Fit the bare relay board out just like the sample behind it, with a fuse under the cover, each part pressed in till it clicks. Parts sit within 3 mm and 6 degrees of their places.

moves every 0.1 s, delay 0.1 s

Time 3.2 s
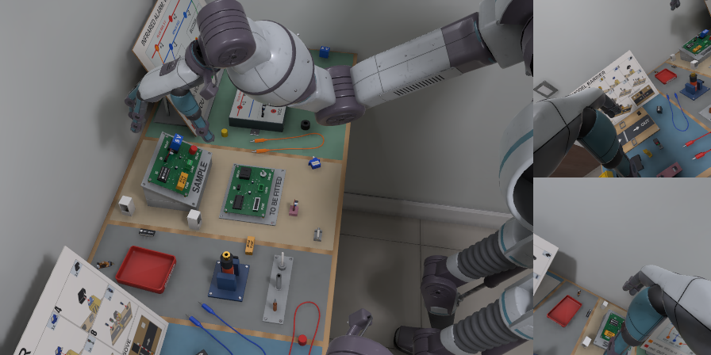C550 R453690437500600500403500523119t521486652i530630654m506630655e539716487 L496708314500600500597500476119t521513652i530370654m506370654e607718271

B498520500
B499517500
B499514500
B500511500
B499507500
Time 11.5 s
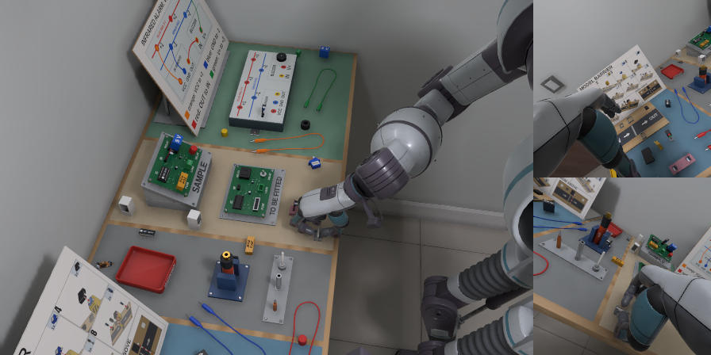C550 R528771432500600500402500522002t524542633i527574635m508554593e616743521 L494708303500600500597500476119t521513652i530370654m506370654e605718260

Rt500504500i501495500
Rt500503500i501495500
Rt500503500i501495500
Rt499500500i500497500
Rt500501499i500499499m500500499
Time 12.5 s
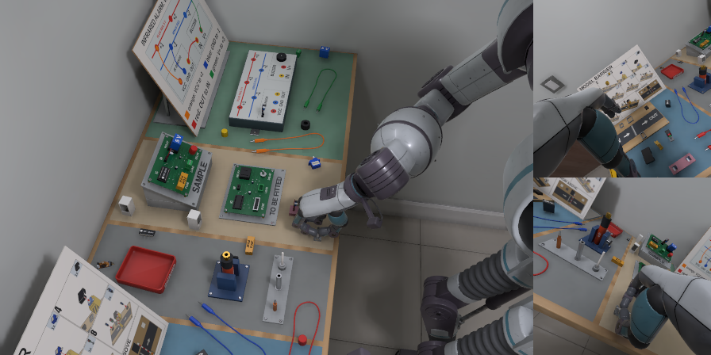C550 R528771432500600500402500522000t524548632i528567635m508554589e616743521 L494708303500600500597500476119t521513652i530370654m506370654e605718260

R500491500m500500496e494498501
R493487504m500500496
R481487511
R468489518500501500500m500500496
R458489524e478489509
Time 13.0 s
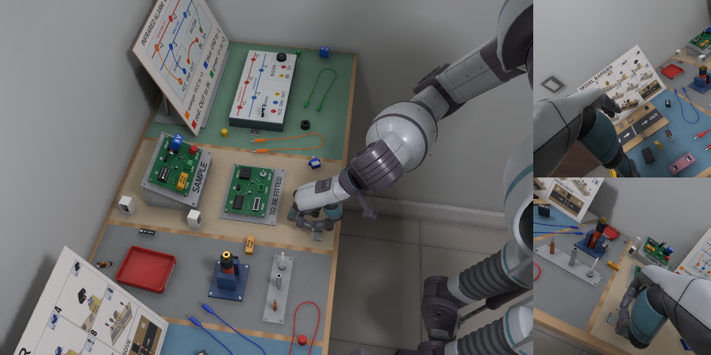C550 R524767434500600500402500522000t524547632i528567635m508554583e613742522 L494708303500600500597500476119t521513652i530370654m506370654e605718260

R453490527500501500500e475487511
R451490529m500501498e475486510
R454493526500501500500e479488507
R459495523e482489506
R469500518
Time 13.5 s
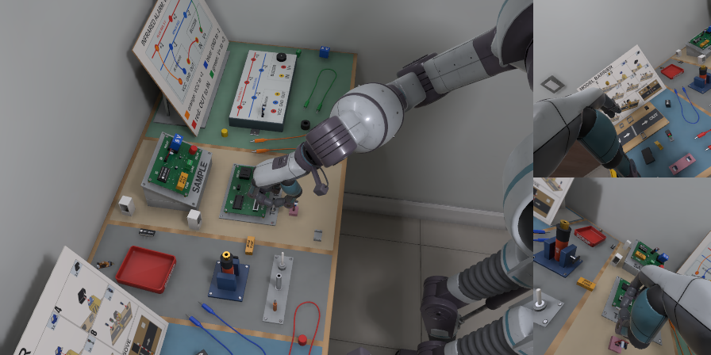C550 R501762447501600500403501524000t524547632i528567635m508555579e601736526 L494708303500600500597500476119t521513652i530370654m506370654e605718260

R479505512
R489506506
R496504503
R499501501
hold
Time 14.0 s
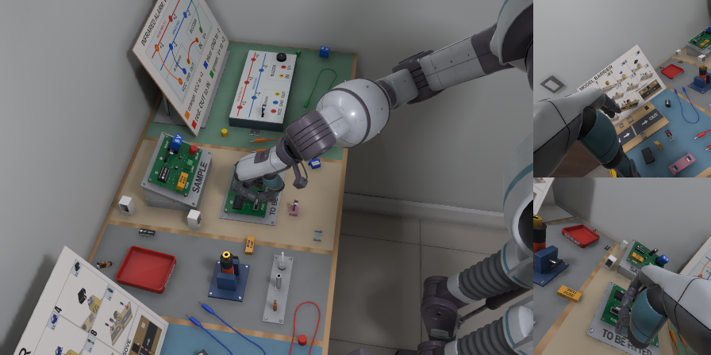C550 R493764452501600500403501524000t524547632i528567635m508555579e598734527 L494708303500600500597500476119t521513652i530370654m506370654e605718260

hold
hold
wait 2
R500501500
R499503499500501501500
R498505499
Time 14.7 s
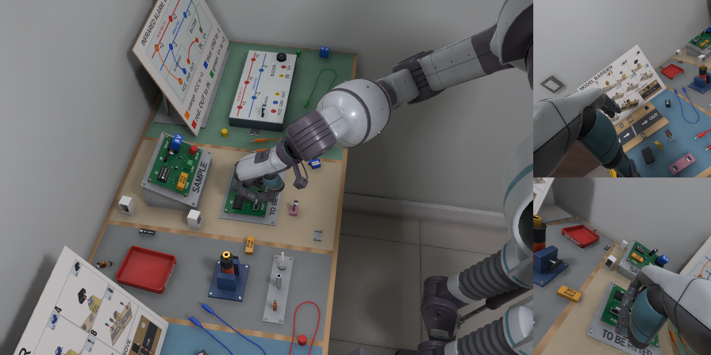C550 R493764452500600500403500524000t524547632i528567635m508555579e598734527 L494708303500600500597500476119t521513652i530370654m506370654e605718260

R498506499
R499506500
R500507500
R500506500
R500506500
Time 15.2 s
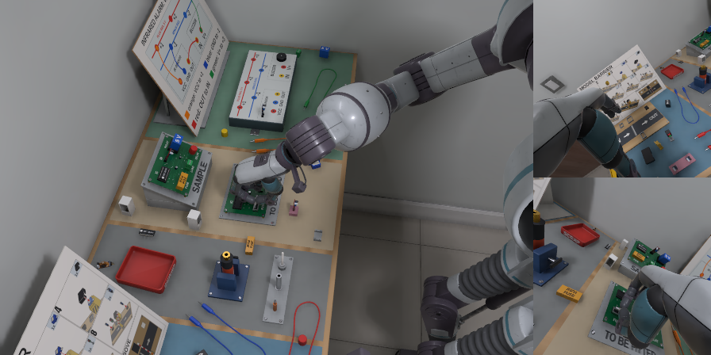C550 R492767452499600500403500525000t524547632i528567635m508555579e599735526 L494708303500600500597500476119t521513652i530370654m506370654e605718260

R500498500
hold
R499498500
hold
hold
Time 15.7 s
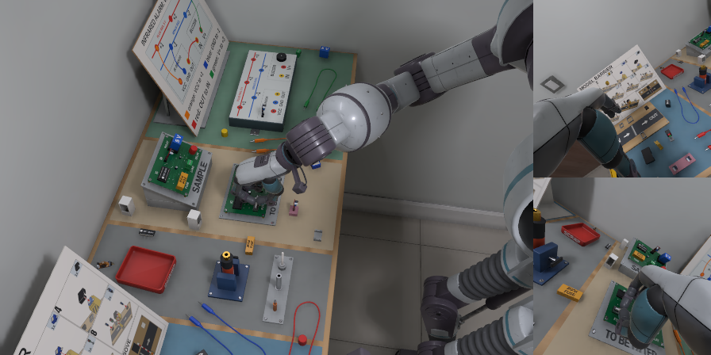C550 R492767452499600500403499525000t524547632i528567635m508555579e599736526 L494708303500600500597500476119t521513652i530370654m506370654e605718260

hold
Rt500502499i501497498
Rt500501500i500499500
Rt500499500i500501500
hold
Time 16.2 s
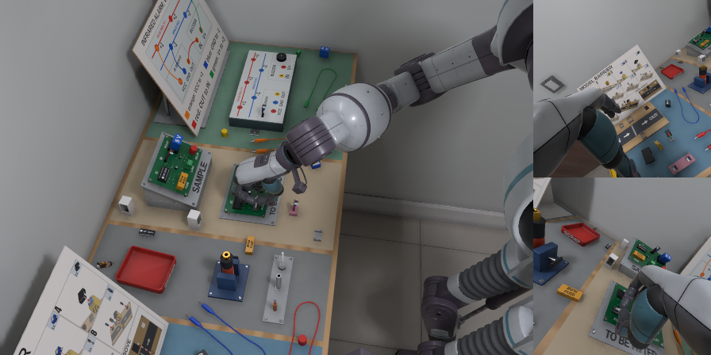C550 R492767452499600500403499525000t524547633i528567635m508555579e599736526 L494708303500600500597500476119t521513652i530370654m506370654e605718260

Rt500498500i500502500
hold
Rt500495500i499506500m500499503
Ri499506500m500500507
Rt500498500i499505500m500500507
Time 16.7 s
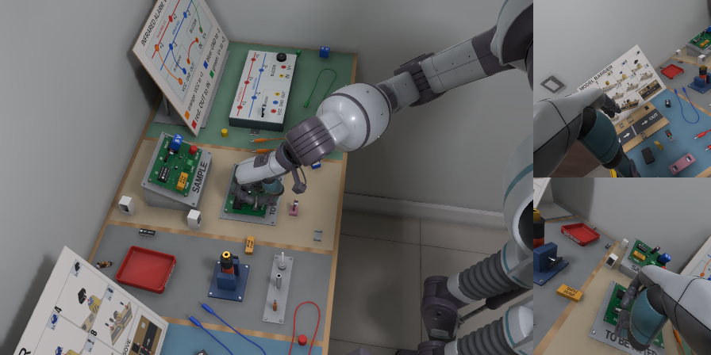C550 R492767452499600500403499525000t524543633i527571635m508554580e599736526 L494708303500600500597500476119t521513652i530370654m506370654e605718260

Rm500500508
R500498500i500501500m500500507
R500493500m500500503
R500491500m500500503
Rm500500502
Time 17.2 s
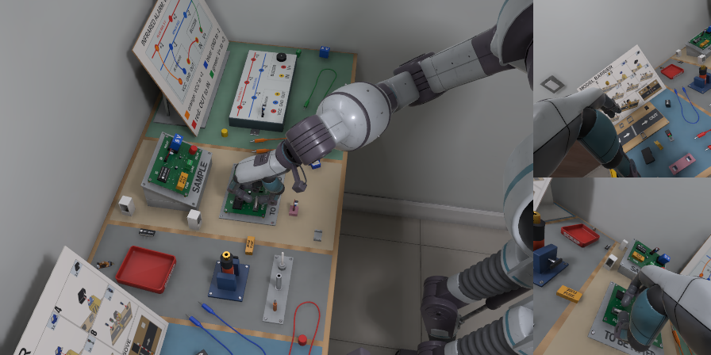C550 R492765452499600500403499525003t524542633i527575635m508554590e599736526 L494708303500600500597500476119t521513652i530370654m506370654e605718260

R499499501
Rt500501501i500499500
Rt500505500i500495500
hold
Rt500504500i501495500
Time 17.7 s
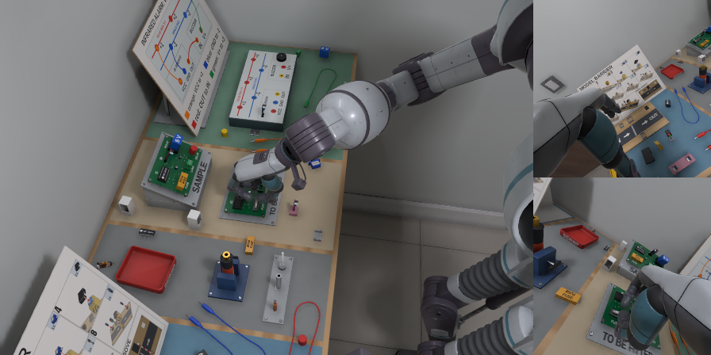C550 R492765452499600500403499525000t524544633i527572636m509554592e598735526 L494708303500600500597500476119t521513652i530370654m506370654e605718260

Rt500503500i501495500
Rt500503500i501495500
Rt500503500
Rt500504500i500498500
Rt500501499i500498499
Rt500501499i500497499m500500498
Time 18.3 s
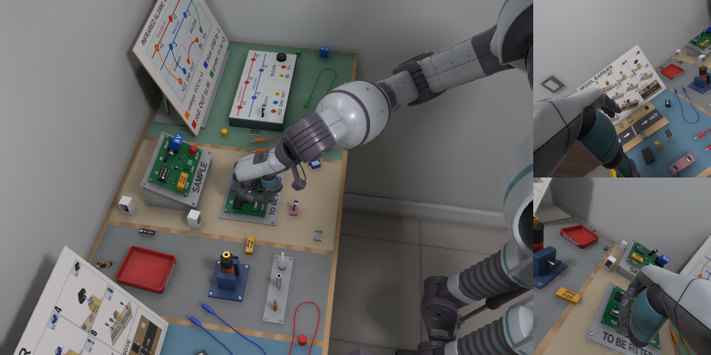C550 R492765452499600500403499525000t524549634i528566636m509554592e598735526 L494708303500600500597500476119t521513652i530370654m506370654e605718260

Rm500500496
Rt501502499
R500501500m500500496
R500504500m500500497
R500506500
R501507500
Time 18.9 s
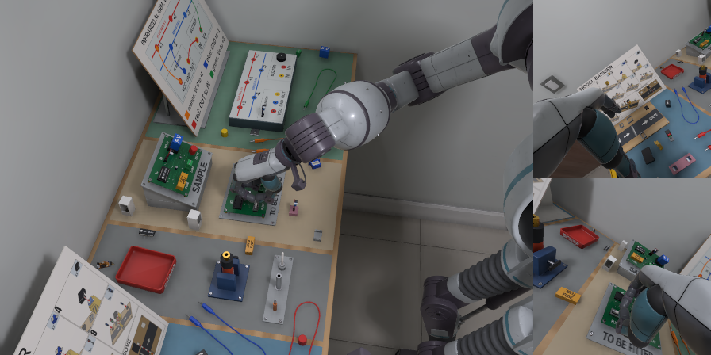C550 R492765452499600500403499525000t524549633i528565636m509554587e598735526 L494708303500600500597500476119t521513652i530370654m506370654e605718260

R501506500m500500499
R500506500
R500507499i500497498
R500508499t501503499i501496498
R500509500m500500499
